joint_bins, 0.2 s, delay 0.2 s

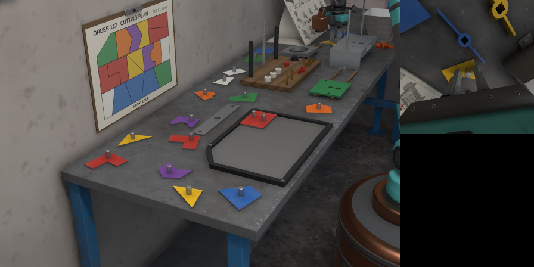R joints 63 23 87 0 70 -113, 433 -716 801, 0 1 -100, -77 64 0, 30. Base. Camera 187 1612 1465, 33 -84 -44, -94 -35 -4

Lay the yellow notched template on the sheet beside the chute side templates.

128 128 128 128 129 128 0 128 128 128
